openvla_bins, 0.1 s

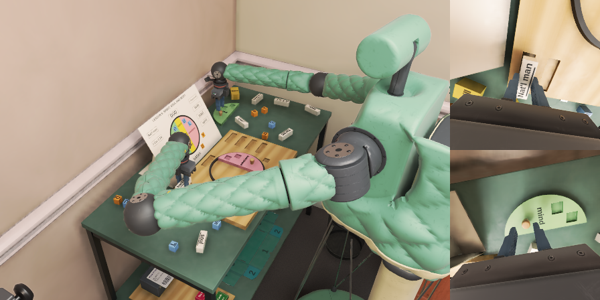R -25 -228 2161, 0 78 62, 43 -56 70, 33. L -175 136 1723, 0 78 62, 87 31 -39, 24. Base. Camera 1236, 0 -78 -62

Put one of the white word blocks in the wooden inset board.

128 130 130 128 129 129 77 128 128 129 128 128 128 1 128 128 128
